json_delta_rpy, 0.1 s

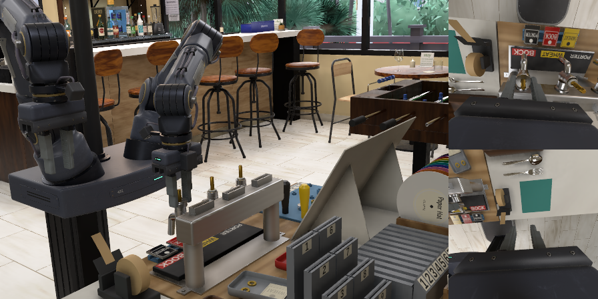R 431 -413 311, 0 0 -100, 0 -100 0, 30. L 478 -152 172, -1 0 -100, 2 100 0, 31. Base. Camera 1292 -952 579, -63 74 -25, 77 64 -4

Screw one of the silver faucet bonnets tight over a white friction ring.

{"left": {"rotation": {"roll": 0.0, "pitch": 0.0, "yaw": -6.3}, "grip": 0.38}}
